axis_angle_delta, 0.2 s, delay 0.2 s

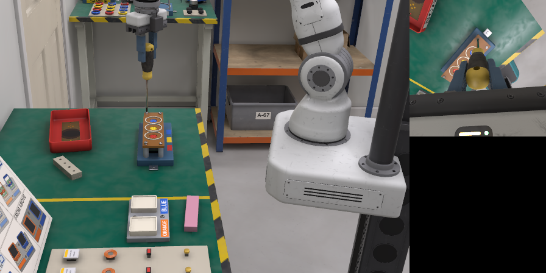R 532 -97 231, 1 0 -100, -45 -89 0, 31. Base. Camera 135 1241 691, 15 -88 -45, -98 -19 4

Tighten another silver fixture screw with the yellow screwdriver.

position: 0.2 0.1 -0.2; rotation: 0.00 0.00 -1.00 49.1; gripper: 0.0
base: 0.0 0.0 0.0
